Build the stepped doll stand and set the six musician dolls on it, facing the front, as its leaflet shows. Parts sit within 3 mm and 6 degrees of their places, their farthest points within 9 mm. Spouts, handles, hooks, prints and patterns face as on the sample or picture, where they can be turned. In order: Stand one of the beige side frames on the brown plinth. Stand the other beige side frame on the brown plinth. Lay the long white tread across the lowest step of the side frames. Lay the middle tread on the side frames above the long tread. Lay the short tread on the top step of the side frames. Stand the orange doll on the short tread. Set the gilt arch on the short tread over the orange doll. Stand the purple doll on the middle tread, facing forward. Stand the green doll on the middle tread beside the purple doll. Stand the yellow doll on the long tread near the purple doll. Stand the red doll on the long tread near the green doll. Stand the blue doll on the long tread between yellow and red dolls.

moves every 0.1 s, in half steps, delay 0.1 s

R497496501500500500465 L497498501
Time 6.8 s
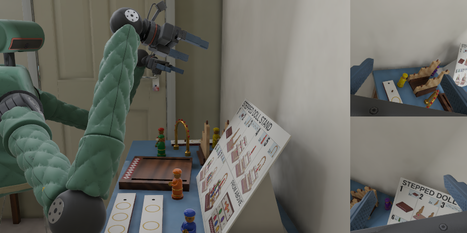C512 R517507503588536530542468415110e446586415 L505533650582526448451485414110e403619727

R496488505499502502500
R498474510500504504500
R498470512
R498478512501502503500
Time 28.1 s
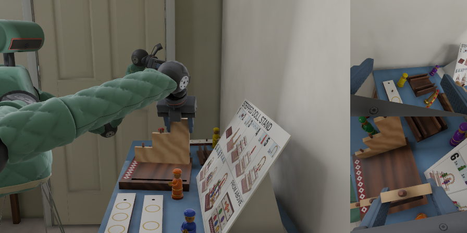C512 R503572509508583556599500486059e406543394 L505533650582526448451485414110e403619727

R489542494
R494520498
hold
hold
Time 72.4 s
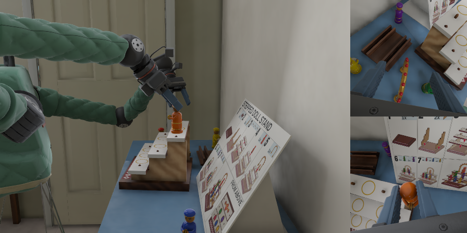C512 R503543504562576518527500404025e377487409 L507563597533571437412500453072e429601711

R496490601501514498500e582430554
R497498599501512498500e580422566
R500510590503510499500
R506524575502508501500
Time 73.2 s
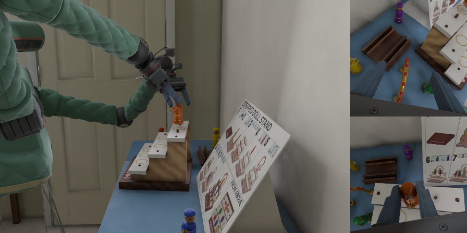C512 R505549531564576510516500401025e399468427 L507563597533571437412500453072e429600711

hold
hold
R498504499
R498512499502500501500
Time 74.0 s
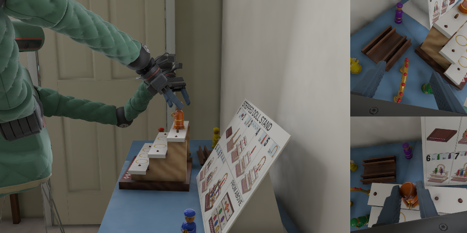C512 R505552530564576511516501401025e401469426 L507563597533571437412500453072e429600711

hold
hold
R497498501499500502519
hold
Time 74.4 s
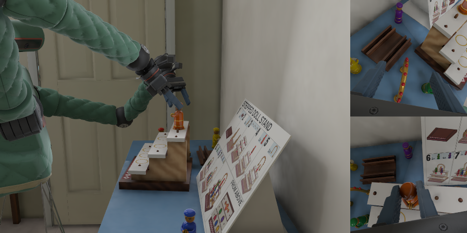C512 R505552530564576511516501401025e401469426 L507563597533571437412500453072e429600711

hold
hold
hold
hold
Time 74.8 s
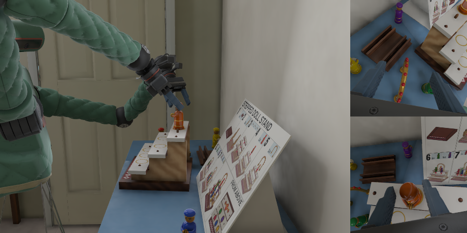C512 R505552530563577511516501401044e401469426 L507563597533571437412500453072e429600711

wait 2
R492484499e500494504 L497506501500500500466
R484468496e487494501 L497518501
R475452488500502500500e469498492 L497530501
R470446472500504500500e453508482 L497538501
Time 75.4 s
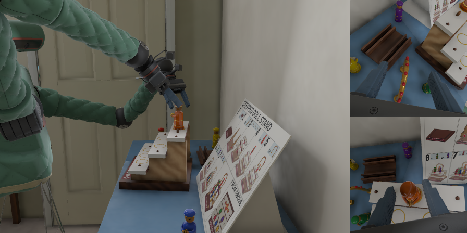C512 R503547529563577511515501401044e396468425 L507567597533571437412500453044e427603711

R480472439500506500500e454524470 L497534501
R493506412499510502500e459538461 L497524501
R501528400500512504500e464538465 L498510499
R502534398500512504500e463532473
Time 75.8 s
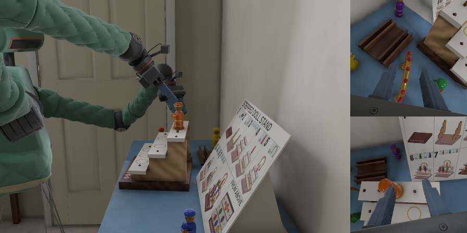C512 R501546513563578507509502400044e383476417 L507573597533571438412500453038e425607712

R502532398499514502500
R500528399497514501500
R500530397497514503500
R503530396499512504500e469512492
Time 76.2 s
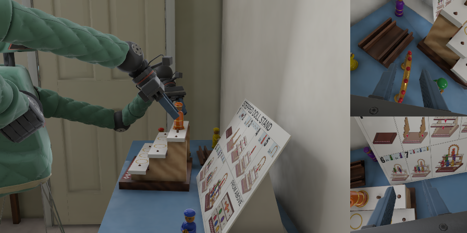C512 R502554489561579501499502400044e372481412 L507573597533571437412500453038e425607712

R503532396499512504500e472508496
R501532396499512504500e475506497
R501530400499512504500
R502528398499514502500
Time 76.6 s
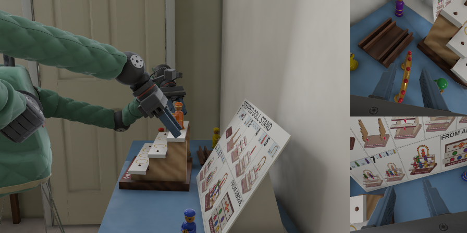C512 R503561469559581497492502400044e364483411 L507573597533571437412500453038e425607712

R502530398499514502500
R500530399499512504500
R500530397497512503500
R501528402497512501500
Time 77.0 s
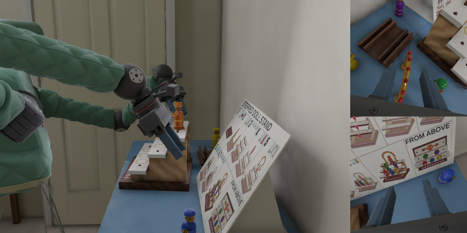C512 R504568447557582491483501402044e359485411 L507573597533571437412500453038e425607712

R501526406499512502500
R501522417499510504500
R499516440499508502500
R498510461499506502500
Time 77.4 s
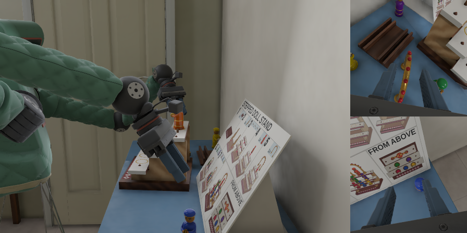C512 R505574430555583487476501403044e358486410 L507573597533571437412500453038e425607712

R498502482
R498498495
hold
hold
L500506496
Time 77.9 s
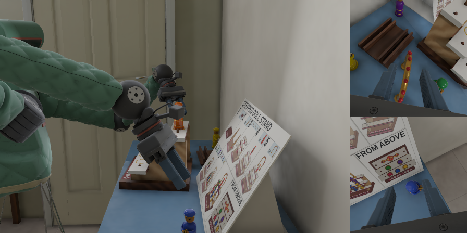C512 R505575427554583486475500403044e358486410 L507573597533571437412500453038e425607712

L504518491
L506532483
L507538481497500501500
L506534483
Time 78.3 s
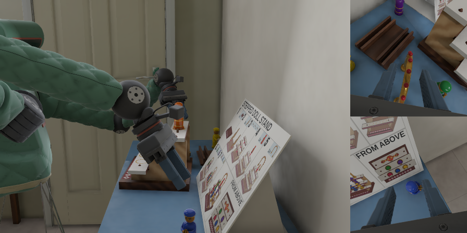C512 R505575427554583486474500403044e358486410 L508580594533570437412500453038e425611710

L504522489
L500510494
hold
hold
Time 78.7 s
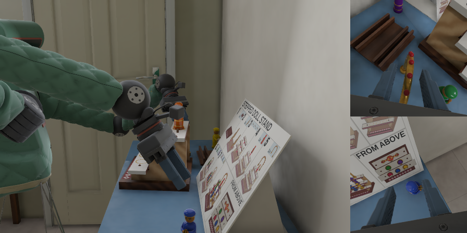C512 R505575427554583486475500403044e358486410 L509583592533570437412499453038e425613709

L497496503500500500462
hold
hold
hold
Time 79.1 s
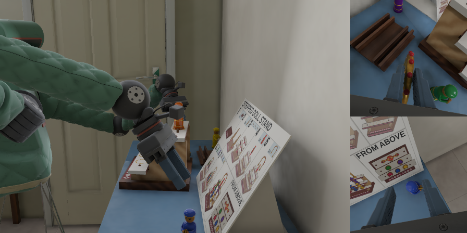C512 R505575427554583486474500403044e358486410 L509583592533570437412499453012e425612709

hold
hold
L497482501e511496489
Re515498501 L496462500e515486489
L485436494500504500500e524468488
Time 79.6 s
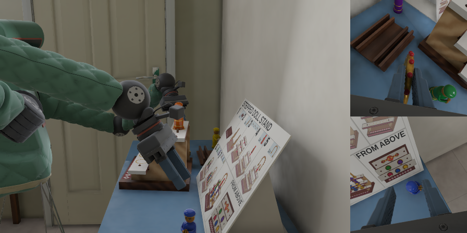C512 R505575427554583486475500403044e358486410 L509578592533570437411499454012e426611708

L472416489500508500500e528456487
L458402482500512500500
L448400478500514500500
L445400477500514500500
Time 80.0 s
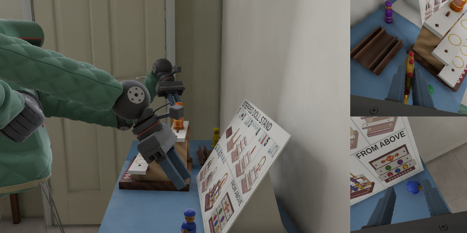C512 R505575427554583486474500403044e358485410 L501561588527570435408499460012e432600707

L443402476498516499500
L442398472498516499500
L446406469500516500500e537446465
L447410452500518500500e542446452
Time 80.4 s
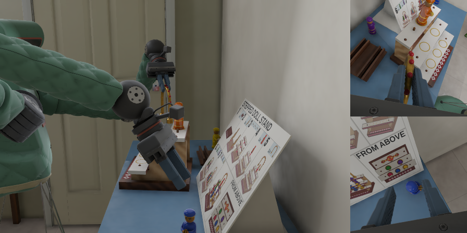C512 R505575427554583486474500403044e358485410 L490541582520570432404499471012e439588702

R497496501 L449420436500520500500e544448440
L459436416499520497500e544452429
L470458403498518499500e542466417
L483478393500518500500e540476410
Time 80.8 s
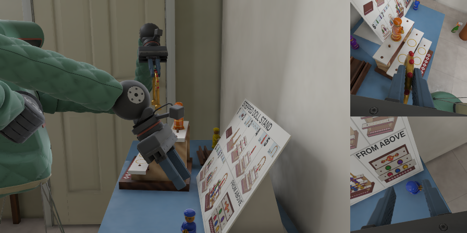C512 R505575427554583486474500403044e358485410 L482528565510570430401499485012e448578689

L496490392500518500500e536486405
L515496397498516499500
L535496402498516499500
L556498414498518499500
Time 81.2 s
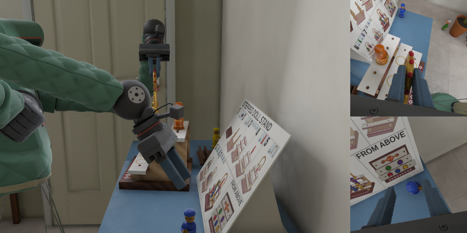C512 R505575427554583486475500403044e358485410 L486528543501570429400499498012e455573670

L571498424501516498500
L573510442501514498500e515490420
L566520456498512499500e510504435
L543528476498506499500
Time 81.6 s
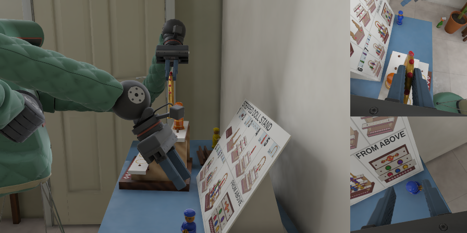C512 R505575427554583486474500403044e358485410 L501530529492570429400499510012e458571654

L520528493
L504516501
L499504504
hold
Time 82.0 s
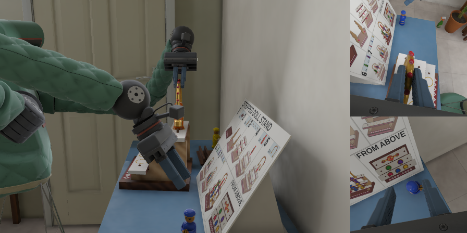C512 R505575427554583486474500403044e358485411 L504534528493570429400499510012e458572653

hold
L497500501
L495502502500502500500
L495506502
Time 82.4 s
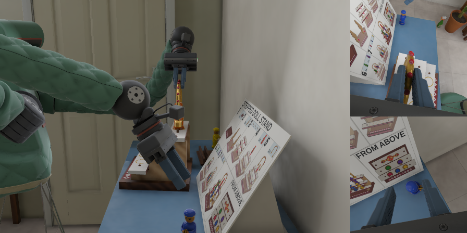C512 R505575427554583486474500403044e358485410 L504535528492570429401499510012e458573653

L497506503
L497506503
L497506501
L497508501
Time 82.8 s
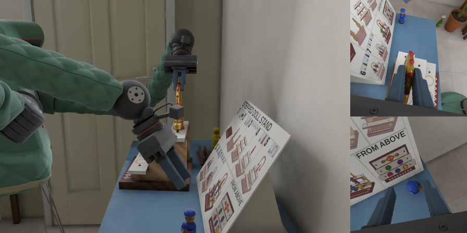C512 R505575427554583486475500403044e358485410 L504537528492570429401499511012e458574654

L497506501
L497506503
L497508501
L497508501
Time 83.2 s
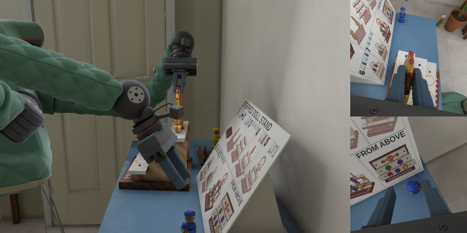C512 R505575427554583486475500403044e358485410 L503540528492570429401499511012e458576654

L497508501500500500500
L497506501
hold
hold
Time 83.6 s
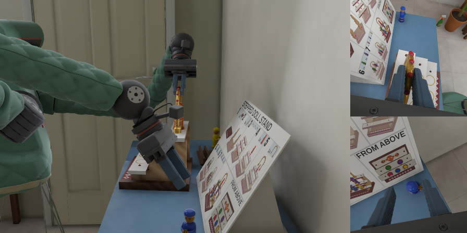C512 R505575427554583486474500403044e358485410 L503540528492570429401499511012e457576655

L497502501
L497500501500500500522
L497498501
hold
hold
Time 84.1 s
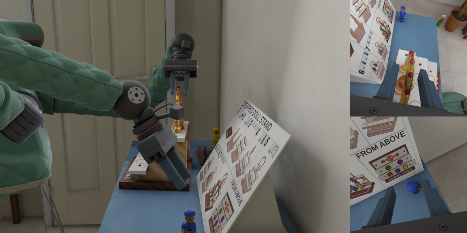C512 R505575427554583486475500403044e358485410 L504541528492570429401499511034e457577655

hold
hold
hold
L499484508
L500468517
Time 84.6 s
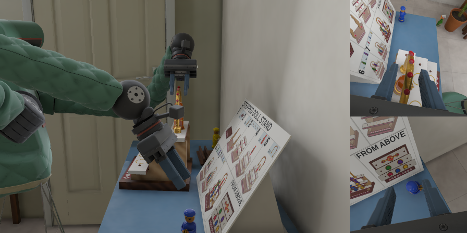C512 R505575427554583486475500403044e358485410 L504540528492570429401499511034e457576655

L508448529500496500500
L523438534502490501516e504458500
L548456525504478500500
L569484509504468500500
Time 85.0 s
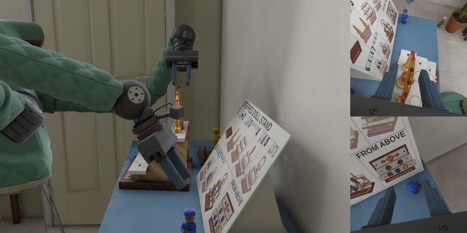C512 R505575427554583486474500403044e358485410 L508530534495571429400499505034e458568657

L580496504504462500500
L581498505504462500500
L577502506504462500500
L574508507504462500500e503480480
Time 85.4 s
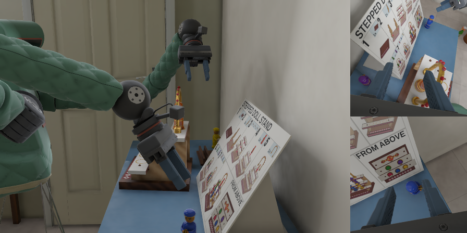C512 R505575427554583486474500403044e358485410 L527530535516574434403498475050e458560657

L560522506504462500500
L550536504504462501500
L540548507504462501500
L532560506506460502500
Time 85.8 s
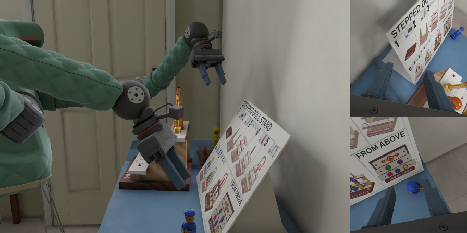C512 R505575427554583486475500403044e358485410 L538536536530576442412498453050e458559656

L526568505505462504500
L521570506503462503500
L519572507503462503500
L519572507503462503500e501526485
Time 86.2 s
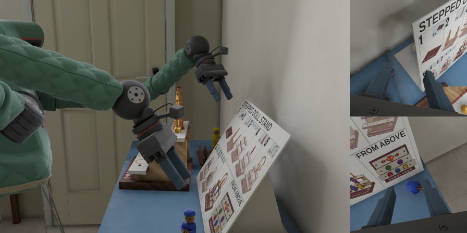C512 R505575427554583486475500403044e358485410 L544551537543578454429498430050e458563657

L519570507503464503500e501530479
L519574507505462504500
L517574506505462504500
L516570508503464503500
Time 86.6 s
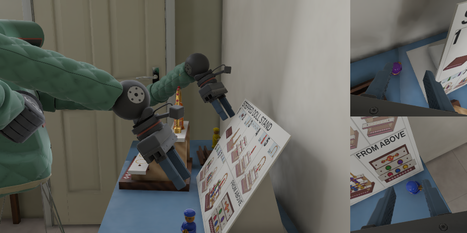C512 R505575427554583486475500403044e358485410 L549568538551581470451498413050e458568655

L514568508503466503500
L514560508503468503500
L509544505504476501500
L505528504504484501500
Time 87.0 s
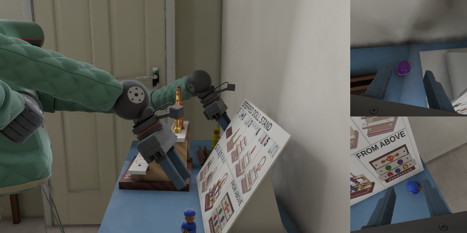C512 R505575427554583486474500403044e358485410 L552582540554583484473499404050e458572651

L499510502502492501500
hold
hold
L497496501
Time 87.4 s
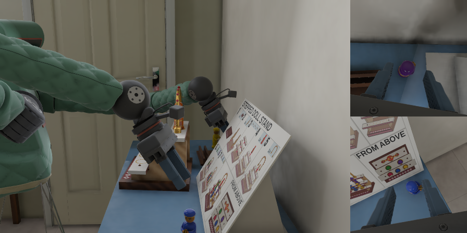C512 R505575427554583486475500403044e358485411 L553585540554583488478500402050e458572650

L499498502
L503506499
L505518498
L510532497
L513540499
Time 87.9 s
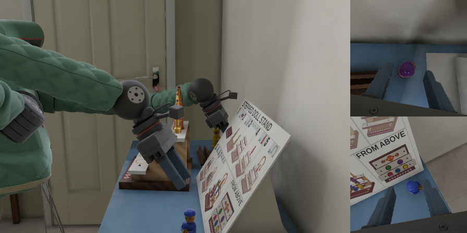C512 R505575427554583486474500403044e358485410 L554588540554583488478500402050e458574649

L513536499
L509524499
L503510499
hold
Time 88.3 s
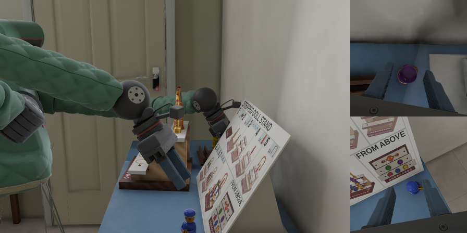C512 R505575427554583486475500403044e358485411 L557595539554583488478500402050e458577648

hold
L497496503500500500469
hold
hold
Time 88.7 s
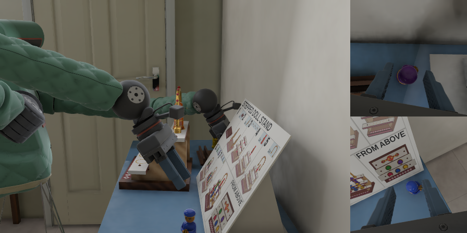C512 R505575427554583486475500403044e358485410 L557595539554583488478500402031e458577648

hold
hold
hold
L497496501500500500493
L497496501500500500504
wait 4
L497480501
L494462504500502500500e502490488
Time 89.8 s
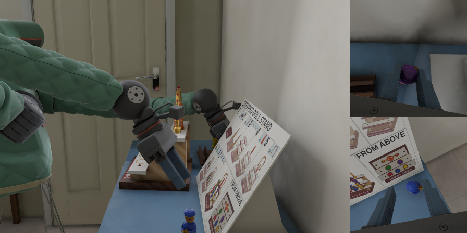C512 R505575427554583486475500403044e358485410 L557595539554583488478500402025e458576648

L485440522500508500500e500488511
L472430545500512500500e498484540
L461428564500518500500
L455432575500522500500
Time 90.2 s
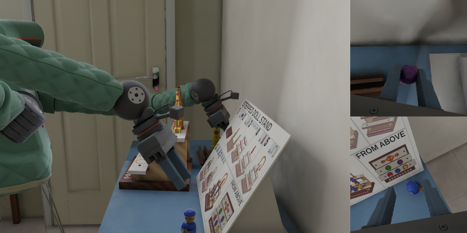C512 R505575427554583486475500403044e358485411 L553583545553583485472501404025e457573658

L452430582500524500500
L450430582500524500500
L447432578500526500500
L444436575499526502500
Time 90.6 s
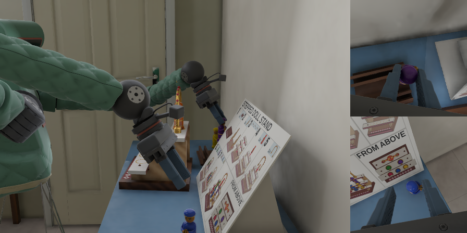C512 R505575427554583486475500403044e358485410 L543569562551583476456501410025e453570677

L432438568499528502500
L419444557500528500500e477502560
L402454538500530500500e479510550
L390466518500530500500
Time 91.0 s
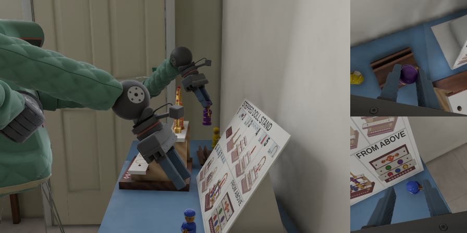C512 R505575427554583486475500403044e358486410 L525557576544583465437501423025e447569692

L384480495499528502500
L383490477499526502500
L389496454499528502500
L400498437500530500500
